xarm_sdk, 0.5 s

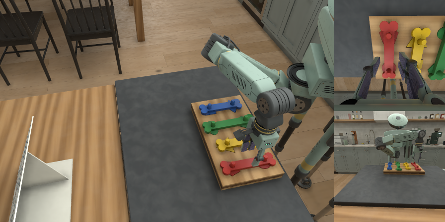R 389 302 105, 0 0 -100, 41 -91 0, 48. Base. Camera 555 789 822, 15 -64 -75, -98 -22 -1
arm.set_servo_cartesian([388.8, 302.2, 104.9, -179.8, -0.1, 24.1])
arm.set_gripper_position(338)
base.move(0.0, 0.0, 0.0)

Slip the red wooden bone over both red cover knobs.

arm.set_servo_cartesian([362.0, 252.3, 180.3, -179.9, 0.0, 24.2])
arm.set_gripper_position(564)
base.move(-0.1, -0.1, 0.0)
